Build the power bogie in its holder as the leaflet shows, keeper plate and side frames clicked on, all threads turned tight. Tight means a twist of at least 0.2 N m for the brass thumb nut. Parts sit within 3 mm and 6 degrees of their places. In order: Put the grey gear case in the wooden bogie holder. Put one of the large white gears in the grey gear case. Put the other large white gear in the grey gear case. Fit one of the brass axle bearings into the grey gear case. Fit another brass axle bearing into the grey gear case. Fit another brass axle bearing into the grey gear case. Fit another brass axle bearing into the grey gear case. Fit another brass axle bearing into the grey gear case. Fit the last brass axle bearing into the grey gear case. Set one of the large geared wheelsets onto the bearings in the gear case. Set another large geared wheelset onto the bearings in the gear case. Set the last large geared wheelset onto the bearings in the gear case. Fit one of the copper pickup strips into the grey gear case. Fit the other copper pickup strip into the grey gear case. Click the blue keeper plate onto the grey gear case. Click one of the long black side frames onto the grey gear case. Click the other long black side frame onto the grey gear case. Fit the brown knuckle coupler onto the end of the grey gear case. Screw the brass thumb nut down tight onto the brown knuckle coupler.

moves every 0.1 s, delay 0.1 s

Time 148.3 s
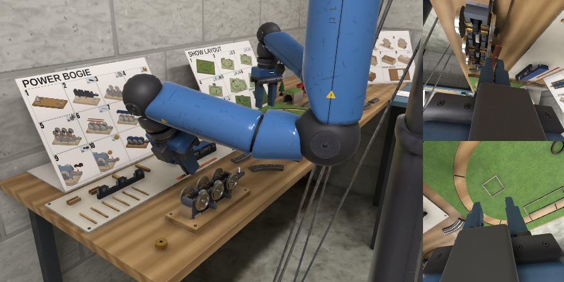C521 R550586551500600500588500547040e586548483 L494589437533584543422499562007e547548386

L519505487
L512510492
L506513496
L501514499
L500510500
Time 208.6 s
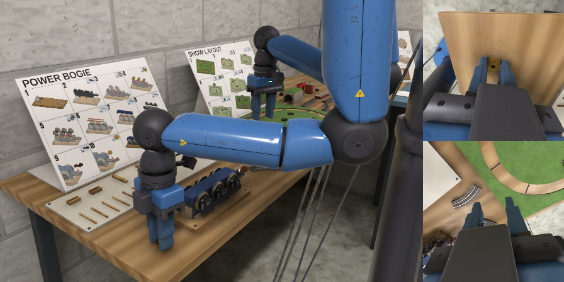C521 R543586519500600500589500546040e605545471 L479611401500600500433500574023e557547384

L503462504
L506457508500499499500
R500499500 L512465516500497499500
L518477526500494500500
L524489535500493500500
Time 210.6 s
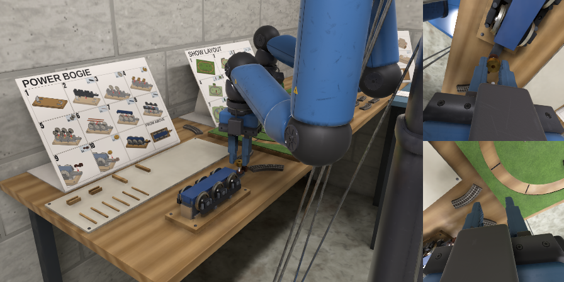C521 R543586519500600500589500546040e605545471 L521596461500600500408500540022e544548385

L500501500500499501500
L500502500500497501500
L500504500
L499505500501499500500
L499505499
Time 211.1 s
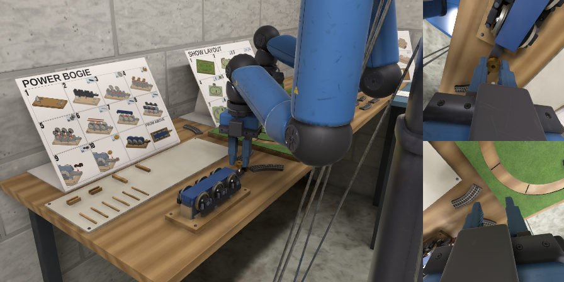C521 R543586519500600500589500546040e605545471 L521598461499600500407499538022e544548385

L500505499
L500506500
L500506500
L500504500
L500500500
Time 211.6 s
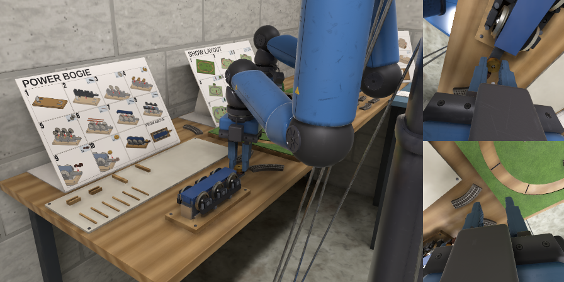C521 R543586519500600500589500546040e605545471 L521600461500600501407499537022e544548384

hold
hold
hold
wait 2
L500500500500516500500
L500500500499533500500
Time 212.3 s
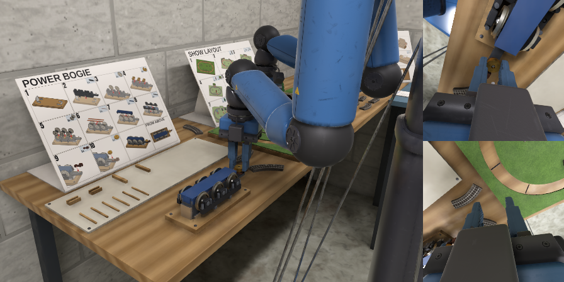C521 R543586519500600500589500546040e605545471 L521600461499600501407499538022e544548384

L500500500499543500500
L500500500500549500500
L500500500500551500500
L500500500500552500500
L500500500500552500500
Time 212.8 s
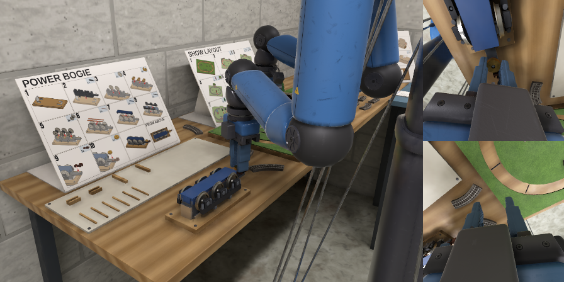C521 R543586519500600500589500546040e605545471 L521600461500600500463500593022e544548384

L500500500500552500500
L500500500500552500500
L500500500500552500500
L500500500500552500500
L500500500500552500500
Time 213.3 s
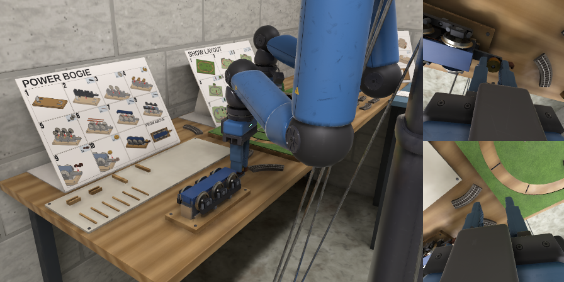C521 R543586519500600500589500546040e605545471 L521600461500600500558500581022e544548384

L500500500500552500500
L500500500500552500500
L500500500500552500500
L500500500500552500500
L500500500500552500500
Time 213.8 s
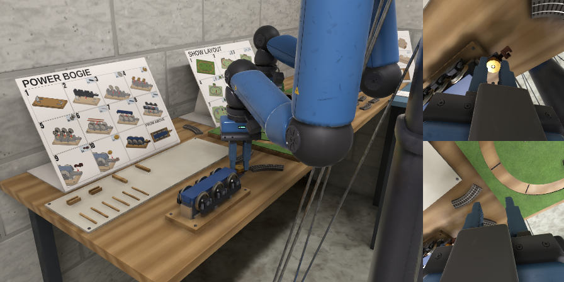C521 R543586519500600500589500546040e605545471 L521600461500600500599500486022e544548384

L500500499500552500500
L500500499500552500500
L500500500500552500500
L500500500500552500500
L500500500500552500500
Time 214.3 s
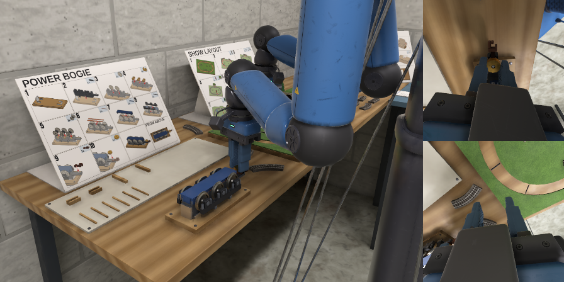C521 R543586519500600500589500546040e605545471 L521600461500600500551500414022e544548384

L500500500500552500500
L500500500500552500500
L500500500500552500500
L500500500500551500500
L500500500500546500500
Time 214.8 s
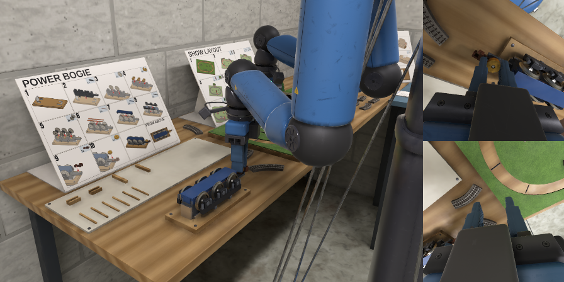C521 R543586519500600500589500546040e605545471 L521600461500600500456500410022e544548385

L500500500500538500500
L500500500500522500500
hold
L500500500500501500500
hold
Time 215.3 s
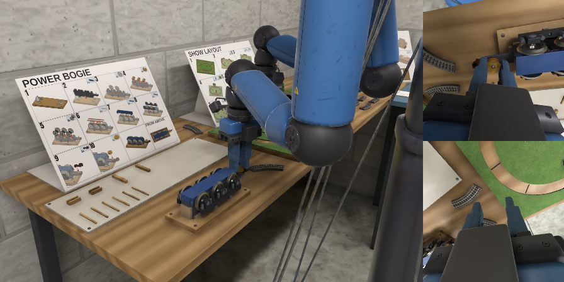C521 R543586519500600500589500546040e605545471 L521600461500600500415500447022e544548385

L500500500500500500510
hold
hold
hold
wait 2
L500500500500498500500
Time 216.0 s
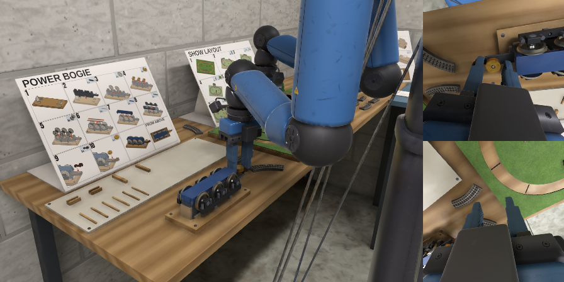C521 R543586519500600500589500546040e605545471 L521600461500600500415500447032e544548385

L500500500500485500500
L500500500500469500500
L500499499500458500500
L500499499500452500500
L500500500500450500500
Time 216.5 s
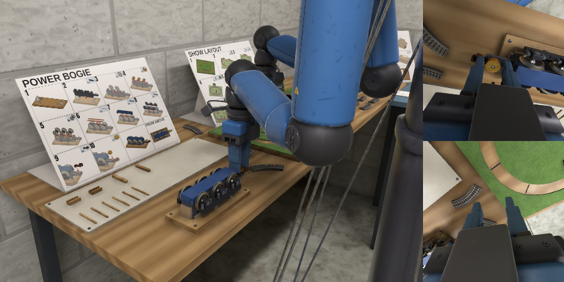C521 R543586519500600500589500546040e605545471 L521600460500600500460500408032e544548384

L500500500500450500500
L500499500500449500500
L500499500500449500500
L500500500500449500500
L500500500500449500500
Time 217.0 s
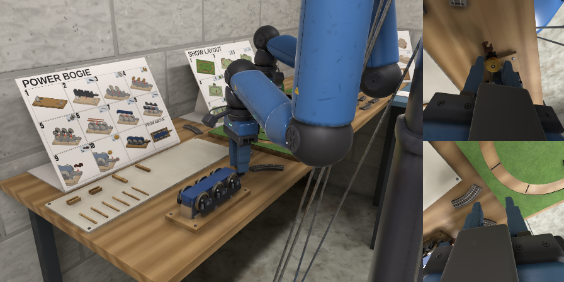C521 R543586519500600500589500546040e605545471 L521600461500600500545500410032e544548384

L500500500499449500500
L500500500499449500500
L500500500500449500500
L501500500500449500500
L501499500500449500500
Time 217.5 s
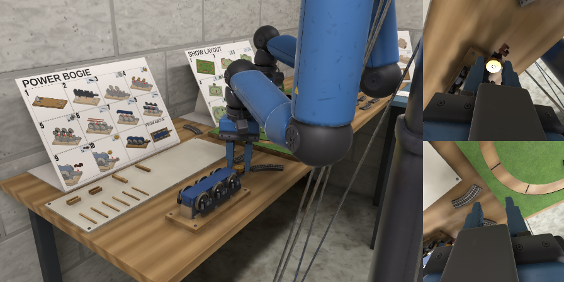C521 R543586519500600500589500546040e605545471 L521600461500600500599500487032e544548385

L500499500500450500500
L500500500500449500500
L500500500500449500500
L500500500500449500500
L500500500500449500500
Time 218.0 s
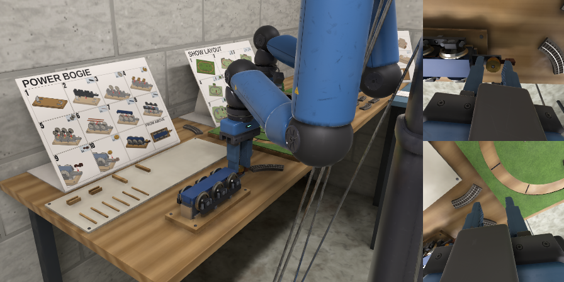C521 R543586519500600500589500546040e605545471 L521600461500600500559500581032e544548384

L500500500500449500500
L500500500500449500500
L500500500500449500500
L500499500500449500500
L500499500500449500500
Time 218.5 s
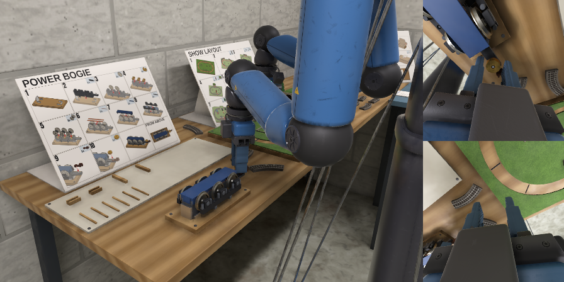C521 R543586519500600500589500546040e605545471 L521600461500600500466500594032e544548384

L500500500500451500500
L500500500500456500500
L500500500500463500484
L500500500500478500500
hold
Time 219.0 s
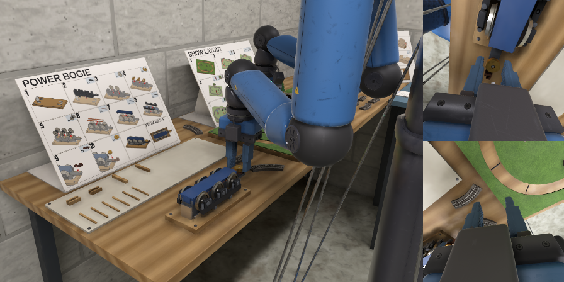C521 R543586519500600500589500546040e605545471 L521600461500600500413500550032e544548384

hold
hold
hold
L500499499500502500500
L500499499500515500490
L500500500500531500500
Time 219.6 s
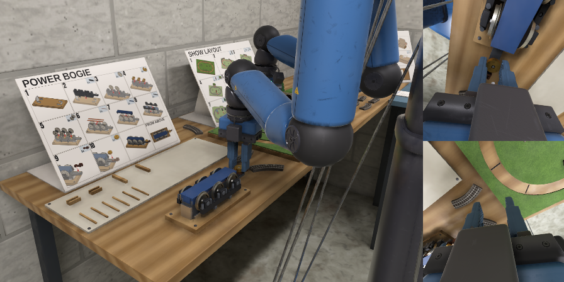C521 R543586519500600500589500546040e605545471 L521600461500600500413500549024e544548384

L500500500500542500500
L500500500500548500500
L500500500500550500500
L500500500500551500500
L500500500500551500500
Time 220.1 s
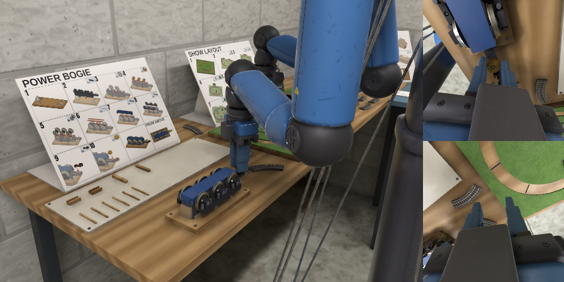C521 R543586519500600500589500546040e605545471 L521600461500600500482500598024e544548384

L500500500500551500500
L500500500500551500500
L500500500500551500500
L500500500500551500500
L500500500500551500500
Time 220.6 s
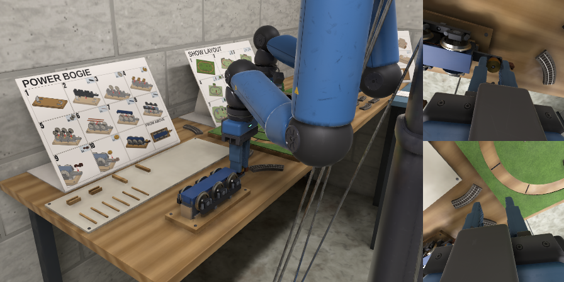C521 R543586519500600500589500546040e605545471 L521600461500600500564500577024e544548385

L500500500500551499500
L500500499500551499500
L500500499500551500500
L500500499500551500500
L500500499500551500500
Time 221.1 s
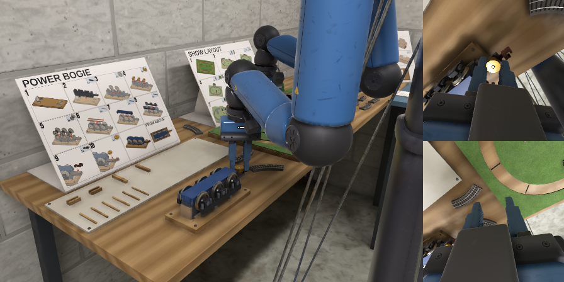C521 R543586519500600500589500546040e605545471 L521600461500600500599500490024e544548384

L500500499500551500500
L500500500500551500500
L500500500500551500500
L500500500500551500500
L500500500500550500500
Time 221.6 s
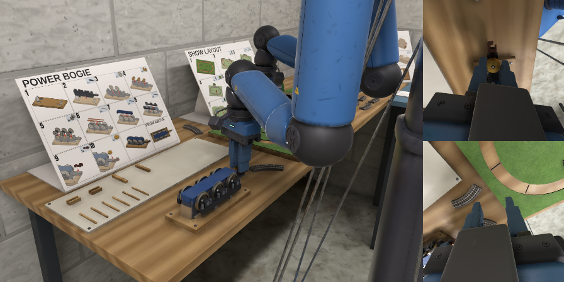C521 R543586519500600500589500546040e605545471 L521600461500600500548500412024e544548384

L499500500500551500500
L499500500500551500500
L500500499500551500500
L500500499500550500500
L500500500500545500500
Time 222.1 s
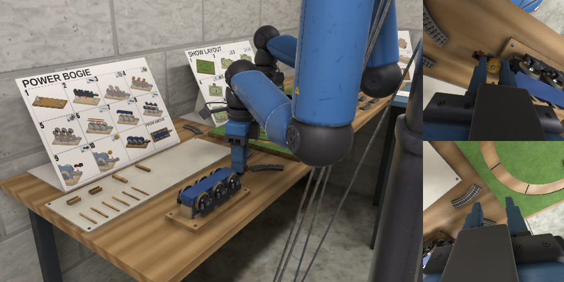C521 R543586519500600500589500546040e605545471 L521600461500600500454500411024e544548384

L500500500500537500500
L500500500500521500500
L500500500500507500500
hold
hold
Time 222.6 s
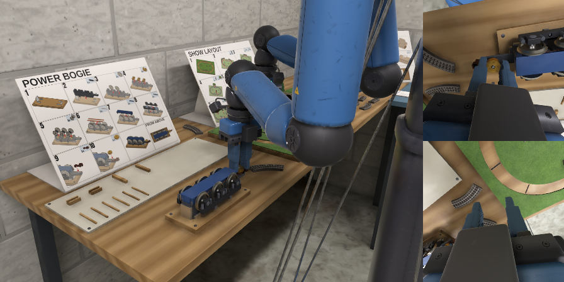C521 R543586519500600500589500546040e605545471 L521600461500600500415500447024e544548384

L500500500500500500510
L500500500500500500508
hold
hold
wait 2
L500499500500497500500
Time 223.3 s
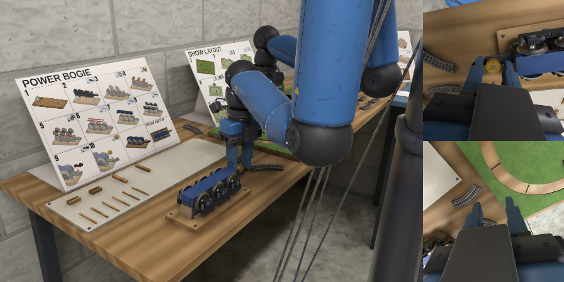C521 R543586519500600500589500546040e605545471 L521600461500600500415500448034e544548384

L500499500500484500500
L500500500500469500500
L500500500500458500500
L500499499500451500500
L500499499500448500500
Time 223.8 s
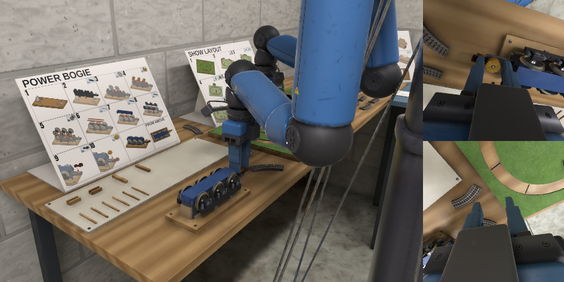C521 R543586519500600500589500546040e605545471 L521600461500600500461500408032e544548384

L500499500500448500500
L500499500499448500500
L500499500499448500500
L500500500500448500500
L500500500500448500500
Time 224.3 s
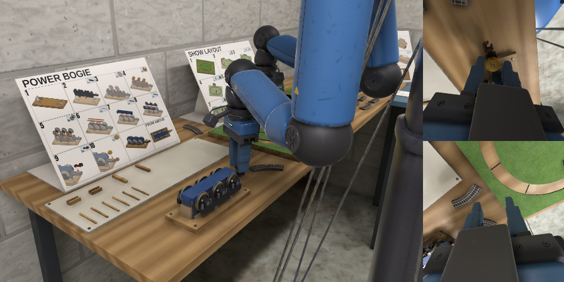C521 R543586519500600500589500546040e605545471 L521600460500600500548500412032e544548385

L500500500500448500500
L500500500500448500500
L500500500500448500500
L500500500500448500500
L500500500500448500500
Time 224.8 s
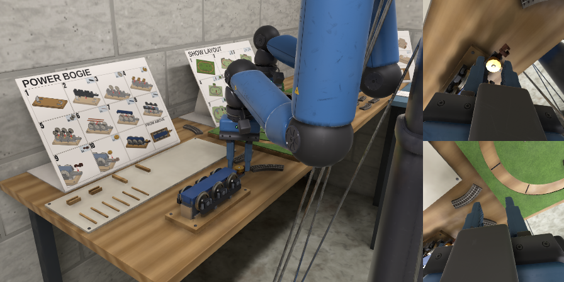C521 R543586519500600500589500546040e605545471 L521600461500600500600500502032e544548384

L500500500500448500500
L500499500500448500500
L500499500500447500500
L500500500500448500500
L500500500500448500500
